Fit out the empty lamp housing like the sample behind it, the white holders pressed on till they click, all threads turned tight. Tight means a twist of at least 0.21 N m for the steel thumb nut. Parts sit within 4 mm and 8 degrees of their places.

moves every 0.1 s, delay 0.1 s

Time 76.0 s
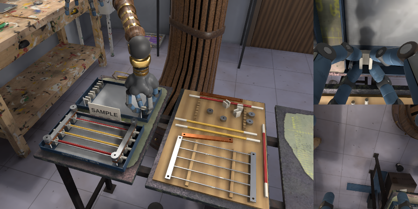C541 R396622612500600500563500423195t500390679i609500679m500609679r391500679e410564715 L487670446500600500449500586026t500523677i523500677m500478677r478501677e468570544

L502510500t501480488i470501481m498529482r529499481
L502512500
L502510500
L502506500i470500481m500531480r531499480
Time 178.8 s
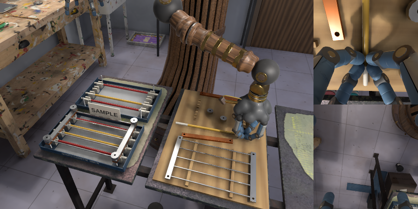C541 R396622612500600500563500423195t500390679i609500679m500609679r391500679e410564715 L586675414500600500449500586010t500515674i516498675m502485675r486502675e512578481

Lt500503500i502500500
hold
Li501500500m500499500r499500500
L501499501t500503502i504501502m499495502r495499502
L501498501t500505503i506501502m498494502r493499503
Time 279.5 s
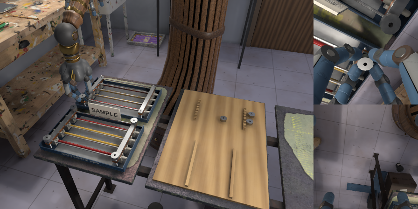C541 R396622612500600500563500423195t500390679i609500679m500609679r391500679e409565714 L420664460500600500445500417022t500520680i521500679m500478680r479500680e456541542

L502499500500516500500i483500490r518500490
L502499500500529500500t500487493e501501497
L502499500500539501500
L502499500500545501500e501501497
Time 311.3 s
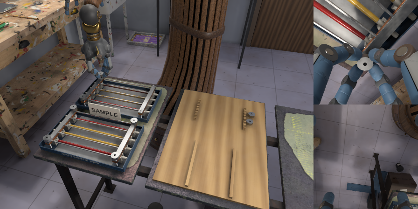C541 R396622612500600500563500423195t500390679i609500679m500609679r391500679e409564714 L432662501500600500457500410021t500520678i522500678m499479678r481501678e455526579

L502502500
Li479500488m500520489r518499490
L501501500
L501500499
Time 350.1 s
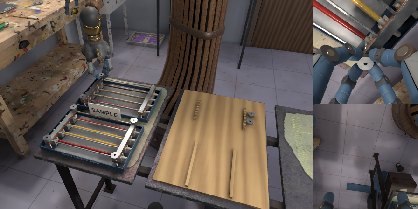C541 R396622612500600500563500423195t500390679i609500679m500609679r391500679e409565714 L432664502500600500454500411022t500521678i521500679m500479678r480500678e458538586

L501500500500539500500
L501500500500546500500e504512504
L501500500500549500500
L501500500501549500500
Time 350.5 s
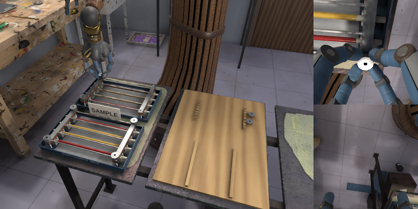C541 R396622612500600500563500423195t500390679i609500679m500609679r391500679e409564714 L432664502500600500407500463022t500521678i521500679m500479678r480500678e460542589

L501500500501549500500e505513504
L501500500500549501500
L501500500500549501500e505513504
L501500500500549500500
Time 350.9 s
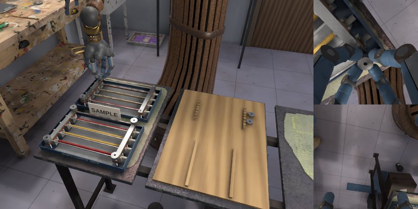C541 R396622612500600500563500423195t500390679i609500679m500609679r391500679e409565714 L432665502500600500404500527022t500520678i521500679m500479678r480500678e462547590

L501500500500549500500
L501500500500549500500e507516502
L501500500501549500500
L501500500501549500500i482498490m499516491
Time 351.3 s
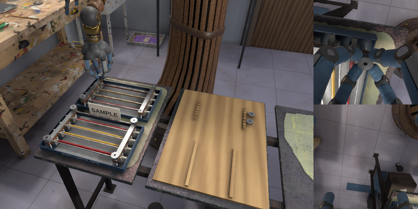C541 R396622612500600500563500423195t500390679i609500679m500609679r391500679e409564714 L433665502501600500447501585022t500520678i521500679m500479678r480500678e465553593

L501499500500549501500e508518503
L501499500500549501500
L501500500500549500500e509518500
L501500500500550500500
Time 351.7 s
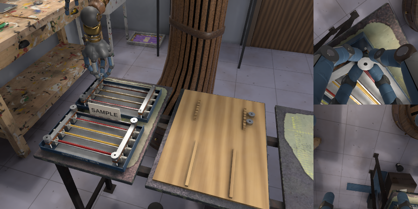C541 R396622612500600500563500423195t500390679i609500679m500609679r391500679e409565714 L433665502500600500519500598022t500520678i521500679m500479678r480500679e469561595

L501499500500551500500
L501499500500552500500e511521499
L501500500501552500500
L501499500501551500500
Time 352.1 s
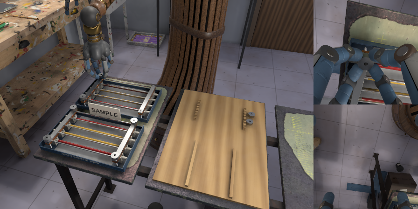C541 R396622612500600500563500423195t500390679i609500679m500609679r391500679e409564714 L433665502501600499582500557022t500521678i521500679m499479678r479500679e474570595

L501499500500551501500t500489494i483498491r518499490e514522496
L501499500500551501500
L501499500500551500500e514522493
L501499500500549500500
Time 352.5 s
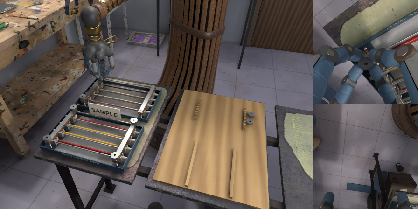C541 R396622612500600500563500423195t500390679i609500679m500609679r391500679e409564714 L433665502500600499596499473022t500521678i521500679m500479678r480500679e482583594

L501499500501542501500
L501499500501531501500e508512494
L501499500500516500500
hold
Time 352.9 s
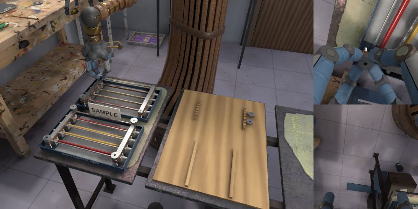C541 R396622612500600500563500423195t500390679i609500679m500609679r391500679e409564714 L433665502500600500575500433022t500520678i521500679m500479678r480499679e486588592

hold
L501500500t500493496i488499494m499510495r512500494
Lt500498499i497500499m500502499r503500499
Lt500501500i501500500m500499500r499500500
L501498500t500501500i501500500m500499500r499500500
L501496500t500502500i502499500m500498500r498500500
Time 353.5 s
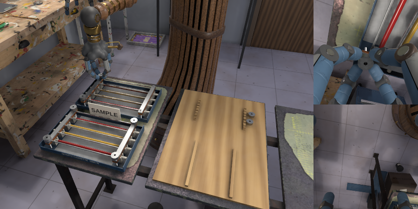C541 R396622612500600500563500423195t500390679i609500679m500609679r391500679e409564714 L432665502500600500574500432025t500522679i523500679m500478679r478500679e487589591

L502492500t500502499i502499499m500498499r498500499
L502485500t500503499i503500499m500497499r497500499
L502481500t500502500m500498500r497500500
L506484498500496500500t500507501i507500501m500493501r492500501
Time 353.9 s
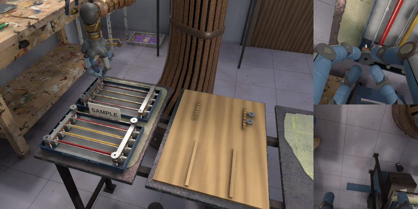C541 R396622612500600500563500423195t500390679i609500679m500609679r391500679e409565714 L432660502500600500574500432030t500525678i525500678m500476678r476500678e486588592

L512489495500492500500t500512501i512500501m500488501r488500501
L521495491500487500500t500516500i516500500m500483500r484500500e497495502
L530498488500481500500t500517500i518500500m500481501r482500500e497495502
L541499484500475500500t500517500i519500500m500481501r481500500e498497501
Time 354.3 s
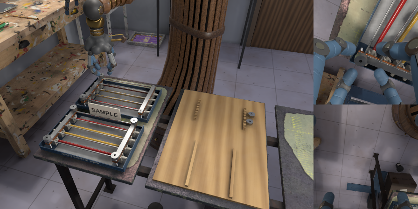C541 R396622612500600500563500423195t500390679i609500679m500609679r391500679e409564714 L439656500500600500583500445059t500540679i538500679m500462678r462500679e485586593

L549500480500470500500t500517500i519500500m500481500r481500500e496497498
L555500477500466500500t500514500i515500500m500485500r485500500e493495495
L557499476500463500500e490493491
L558499476500462499500e488492487
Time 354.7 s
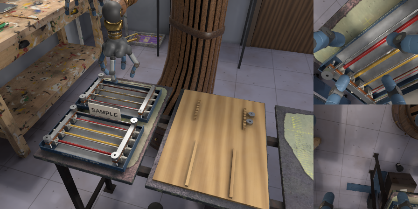C541 R396622612500600500563500423195t500390679i609500679m500609679r391500679e409565714 L460656491499600499599501489100t500561679i560500679m500440679r441500679e484585593

L559500476500461499500e486492482
L559500476500461499500e485492477
L558500476500461499500e485492472
L558499476500462500500e485492467
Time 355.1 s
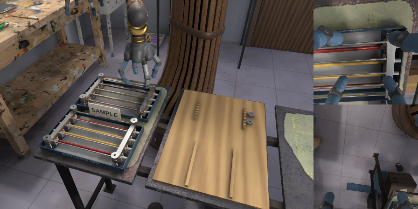C541 R396622612500600500563500423195t500390679i609500679m500609679r391500679e409565714 L486656481500600500588501547105t500562679i562500679m500438679r438500679e478581586

L559499476500462500500e486493461
L558500476500462499500e488493457
L558500476500462499500e490493452
L559500476500461499500e493493448
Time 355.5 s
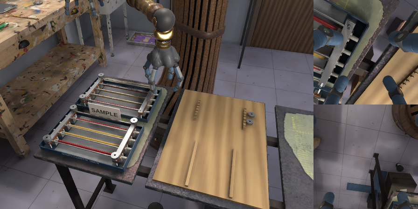C541 R396622612500600500563500423195t500390679i609500679m500609679r391500679e409564714 L514656469500600500541500591105t500562679i562500679m500438679r438500679e471577563

L558499477500461499500e496493444
L558499477500462500500e500493442
L559500476500462500500e505494439
L559500476500462499500e510493438
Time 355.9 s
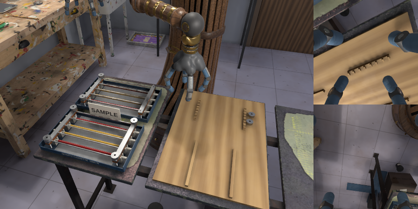C541 R396622612500600500563500423195t500390679i609500679m500609679r391500679e409565714 L536656461500600500490500599105t500562679i562500679m500438679r438500679e471575543

L558500476500462499500e515492438
L557501476499462499500e520492439
L558503476499462499500e525492440
L556505478499465499500e529494444
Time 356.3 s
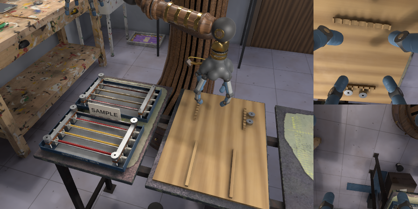C541 R396622612500600500563500423195t500390679i609500679m500609679r391500679e410564715 L561657450500600501436499577105t500562679i562500679m500438679r438500679e478572515

L552506479499468499500e531494450
L543507482499474499500
L534507486499479500500
L523506491499485500500
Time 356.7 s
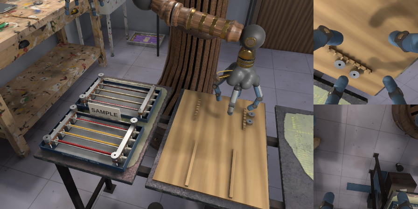C541 R396622612500600500563500423195t500390679i609500679m500609679r391500679e410564715 L584660441500600501407499538105t500562679i562500679m500438679r438500679e495569489

L514503495500491499500
L506501498500496499500
hold
hold
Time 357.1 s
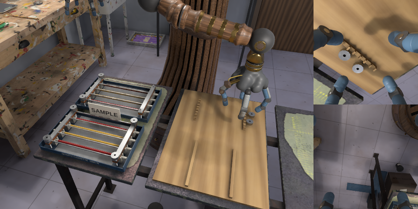C541 R396622612500600500563500423195t500390679i609500679m500609679r391500679e409564715 L587661440500600501404500529105t500562679i562500679m500438679r438500679e498569486

hold
hold
hold
L501502500
L501505500
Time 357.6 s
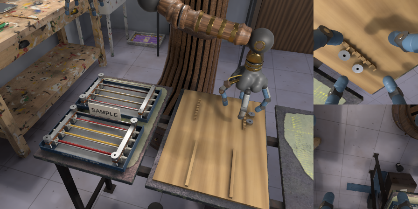C541 R396622612500600500563500423195t500390679i609500679m500609679r391500679e409564715 L587661440500600501404500529105t500562679i562500679m500438679r438500679e497569486

L501509500
L501512500
L501516500
L501520500
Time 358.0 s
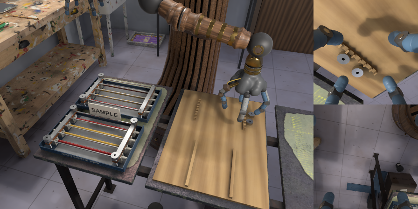C541 R396622612500600500563500423195t500390679i609500679m500609679r391500679e409564715 L587667440500600501404500529105t500562679i562500679m500438679r438500679e499571487

L501519501e503505501
L501515501
L501509500
L501505500
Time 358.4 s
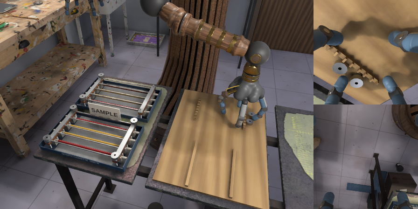C541 R396622612500600500563500423195t500390679i609500679m500609679r391500679e409565715 L587673440500600501404500529105t500562679i562500679m500438679r438500679e500573487

L500503500
L500502501
L500501501
L499500502
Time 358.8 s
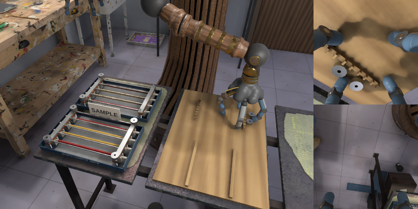C541 R396622612500600500563500423195t500390679i609500679m500609679r391500679e409564715 L587675440500600500404500529105t500562679i562500679m500438679r438500679e500574487

L496500503
L494500504
L493500504
L494500503
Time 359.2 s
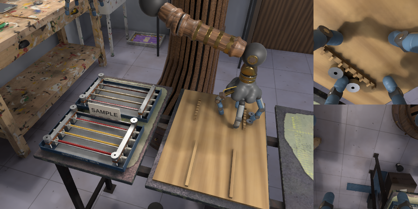C541 R396622612500600500563500423195t500390679i609500679m500609679r391500679e409564715 L585675441500600500404500529105t500562679i562499679m500438679r438500679e499574489

L496500502i501501500
L497500502
hold
L501500501
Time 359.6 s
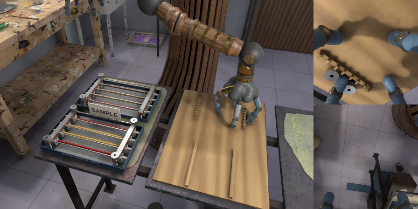C541 R396622612500600500563500423195t500390679i609500679m500609679r391500679e409564715 L583675442500600500404500529105t500562679i563500679m500438679r438500679e497573490

L502500502
L503500502
L505500504
L506500506i499500500
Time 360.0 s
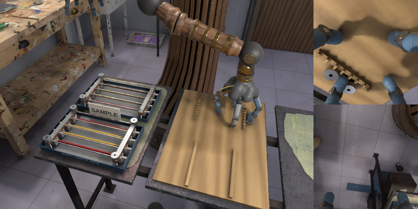C541 R396622612500600500563500423195t500390679i609500679m500609679r391500679e409564715 L583675442500600500404500529105t500562679i563501679m500438679r438500679e497574490

L507500508
L507500508
L507500508
L507500508
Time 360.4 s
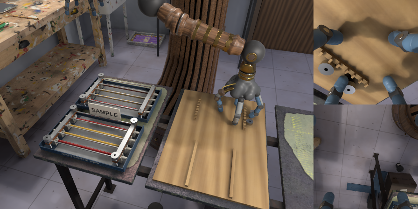C541 R396622612500600500563500423195t500390679i609500679m500609679r391500679e409565715 L586675446500600500404500529105t500562679i562501679m500438679r438500679e498575491

L507500508
L507500507
L505500505
L503500503i500499500
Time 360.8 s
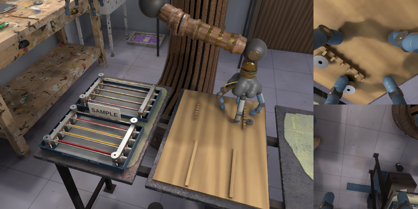C541 R396622612500600500563500423195t500390679i609500679m500609679r391500679e409564715 L589675449500600500404500529105t500562679i562501679m500438679r438500679e498576491

L501500500
L498500497
L495500493
L492500490e496493498
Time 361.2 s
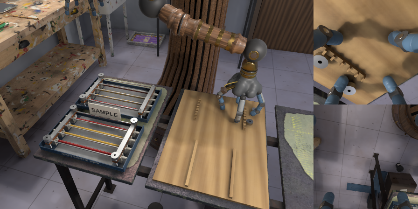C541 R396622612500600500563500423195t500390679i609500679m500609679r391500679e409565715 L588675448500600501404500529105t500562679i562500679m500438679r438500679e498576491

L491500489
L492500490
L494500493
L496500495i500501500
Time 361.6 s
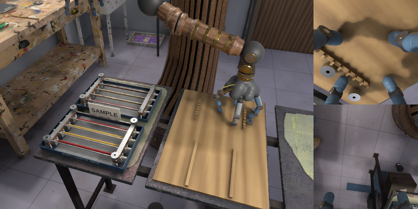C541 R396622612500600500563500423195t500390679i609500679m500609679r391500679e409564715 L584675444500600501404500529105t500562679i562499679m500438679r438500679e497574490

L498500497
L499500497
L500500495
L499500492
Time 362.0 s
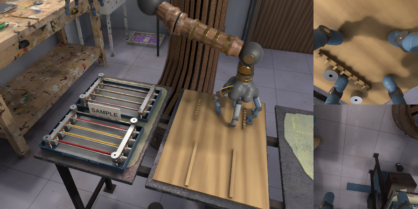C541 R396622612500600500563500423195t500390679i609500679m500609679r391500679e409564715 L583675442500600501404500529105t500562679i562500679m500438679r438500679e497574490

L498500490i501500500
L497500488
L497500487
L497500487
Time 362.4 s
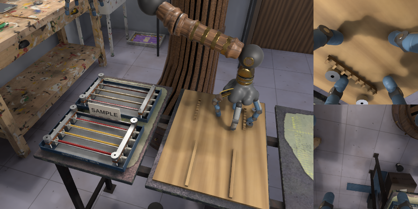C541 R396622612500600500563500423195t500390679i609500679m500609679r391500679e409564715 L582675437500600501404500529105t500562679i562500679m500438679r438500679e498573489

L497500487
L497500487
L497500487
L497500487m500500499
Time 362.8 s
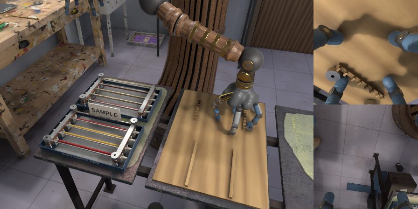C541 R396622612500600500563500423195t500390679i609500679m500609679r391500679e409564715 L580675431500600501404500529105t500562679i562500679m500438679r438500679e499572487

L497500487e502495494
L497500488i500499500
L497500489
L498500491m500500501
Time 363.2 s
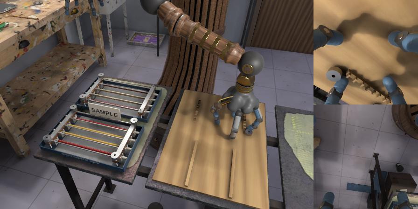C541 R396622612500600500563500423195t500390679i609500679m500609679r391500679e409565715 L578675426500600501404500529105t500562679i562500679m500438678r438500679e500571485

L499500494
L500500497
L501499500i501500501
L501497502m501500500
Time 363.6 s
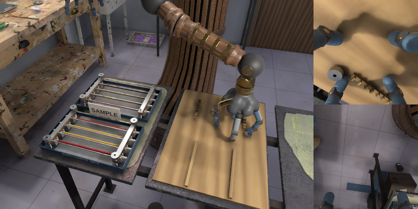C541 R396622612500600500563500423195t500390679i609500679m500609679r391500679e409564715 L578675423500600501404500529105t500562679i562500679m499438679r438500679e501570484

L501494502
L501491501
L501486501
L501482501500499500500t500497500i497500500m500503500r503500500
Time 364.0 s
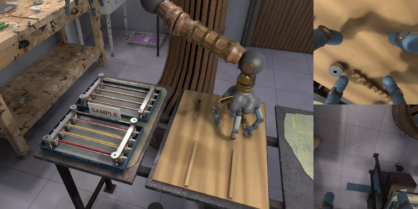C541 R396622612500600500563500423195t500390679i609500679m500609679r391500679e409564715 L578672424500600500404500529105t500562679i563500679m500438679r438500679e500570484

L503482499500497500500t500492500i491500500m500509500r509500500
L504484498500494500500t500488500i487500500m500512500r512500500
L505487497500491500500t500488500i487500500m500513500r512500500e500487491
L506490496500488500500t500488500i487500500m500513500r512500500
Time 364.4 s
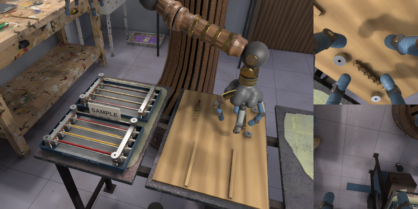C541 R396622612500600500563500423195t500390679i609500679m500609679r391500679e409564715 L579664423500600500403500523085t500552679i553500679m500447679r448500679e499566483

L507492496500485500500t500488500i486500500m500513500r512500500
L508494495500482500500t500488500i486500500m500513500r512500500
L510497494500477500500t500488500i487500499m500513500r513500500
L511499492500472500500t500495500i493500499m500506500r506500500
